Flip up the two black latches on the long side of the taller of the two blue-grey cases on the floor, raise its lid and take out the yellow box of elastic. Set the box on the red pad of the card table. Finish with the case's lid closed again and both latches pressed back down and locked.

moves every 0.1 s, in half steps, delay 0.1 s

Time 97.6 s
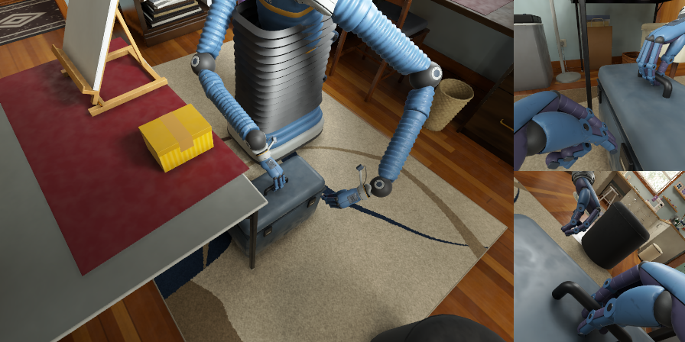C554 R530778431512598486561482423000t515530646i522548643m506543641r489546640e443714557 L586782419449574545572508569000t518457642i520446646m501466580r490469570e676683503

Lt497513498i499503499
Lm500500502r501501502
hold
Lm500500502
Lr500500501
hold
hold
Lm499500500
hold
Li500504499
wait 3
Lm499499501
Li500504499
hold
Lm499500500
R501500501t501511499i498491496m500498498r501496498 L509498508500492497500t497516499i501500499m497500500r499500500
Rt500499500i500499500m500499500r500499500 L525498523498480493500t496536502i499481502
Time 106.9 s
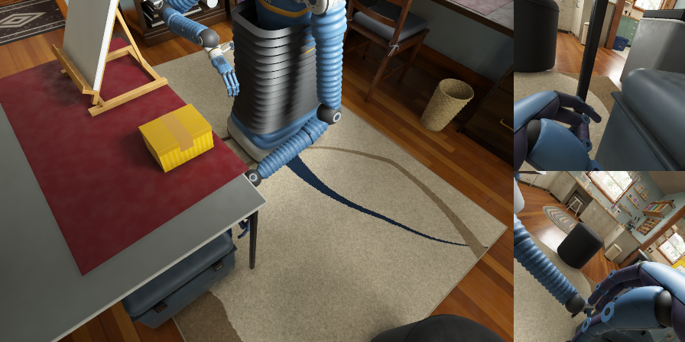C554 R479718516520594472543466416044t515512644i523571642m506571642r489572637e390699650 L486805396434555449439500579070t516518641i516400642m499465580r488468571e599744514

L583476545
L583474540497502500500r501500500
L584472530499506499500
L586470518500510500500
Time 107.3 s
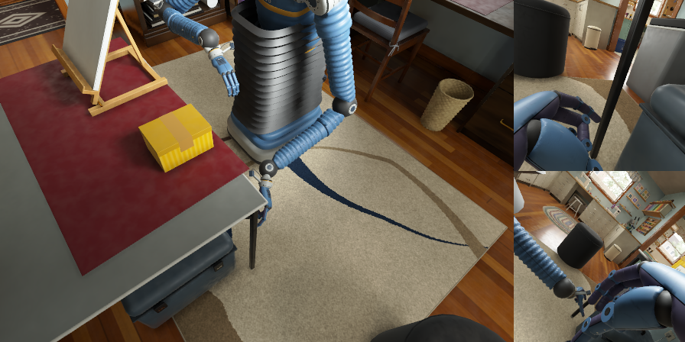C554 R479718516520594472543466416044t515512644i523571642m506571642r489572637e390699650 L504799404433555450440501580071t515518641i515399642m499465581r488468571e618738522

L588468501500514500500m500501500
L590466490499518499500
L589462476500522497500
L589462464501524499500
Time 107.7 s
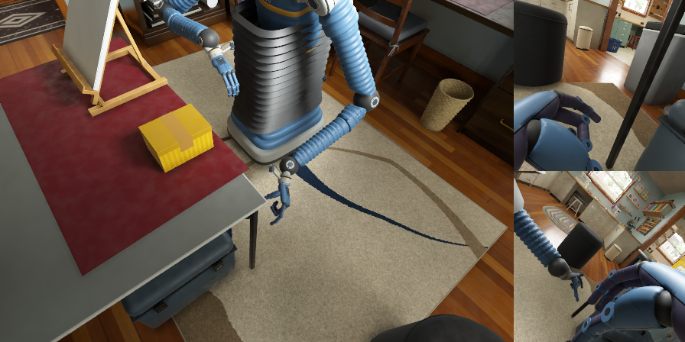C554 R479718516520594472543466416044t515512644i523571642m506571642r489572637e390699650 L523792403428556459451501587071t515518641i515399642m500466581r489468571e641724516

L585462453500524500500
L582464448499524499500
L576466439497524500500
L571468430497522500500e543438450
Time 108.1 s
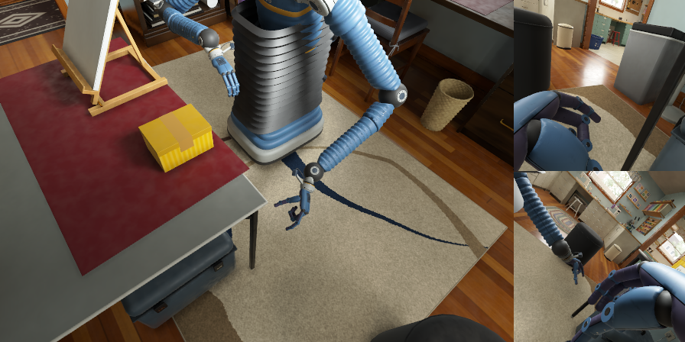C554 R479718516520594472543466416044t515512644i523571642m506571642r489572637e390699650 L540784392422556472467502595071t515518641i515399642m500466581r489468571e657707502

L566470424499522501500r499500500
L562470419497522503500
L561474415496522502500
L559474413496522502500
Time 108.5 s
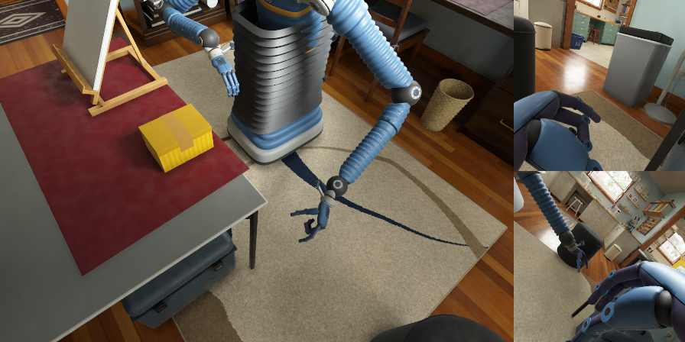C554 R479718516520594472543466416044t515512644i523571642m506571642r489572637e390699650 L553778376418554484484503599071t515518641i515399642m499466580r488468571e661699493

L558472412496522504500r501500500
L551476425497518503500
L529486459499510501500
L508494488
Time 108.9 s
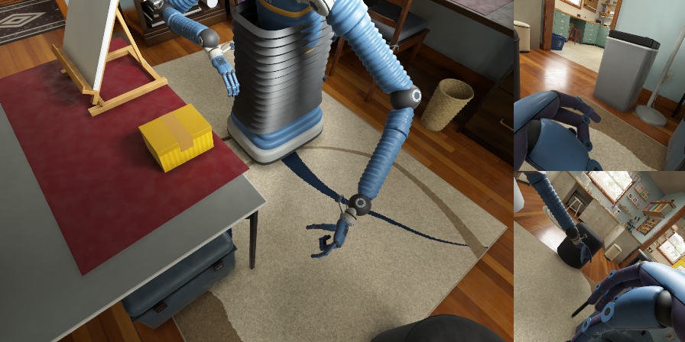C554 R479718516520594472543466416044t515512644i523571642m506571642r489572637e390698650 L563773361415553495497505600071t515518641i515399642m500466581r488469571e658699487

hold
hold
L500500503
hold
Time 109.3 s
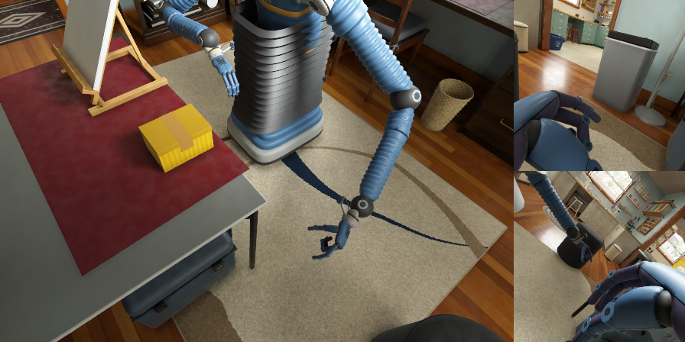C554 R479718516520594472543466416044t515512644i523571642m506571642r489572637e390698650 L563773361415552494496505600071t515518641i515399642m500466581r488469571e658699487

hold
hold
L500500500
hold
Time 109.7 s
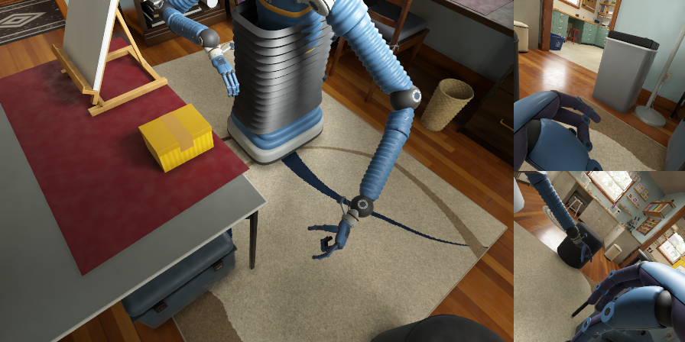C554 R479718516520594472543466416044t515512644i523571642m506571642r489572637e390698650 L563773361415552494496505600071t515518641i515399642m500466581r488469571e658699487

hold
hold
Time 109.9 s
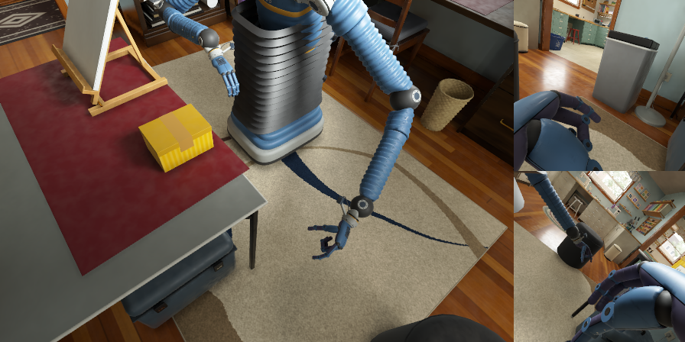C554 R479718516520594472543466416044t515512644i523571642m506571642r489572637e390698650 L563773361415552494496505600071t515518641i515399642m500466581r488469571e658699487

hold
hold
hold
hold
hold
hold
hold
hold
hold
hold
hold
hold
hold
hold
hold
hold
hold
hold
hold
hold
Lr499500500
hold
hold
hold
Lr501500500
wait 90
Lr501500500
hold
hold
Lm501500500
hold
hold
hold
hold
hold
hold
hold
hold
hold
hold
hold
Lr501500500
done
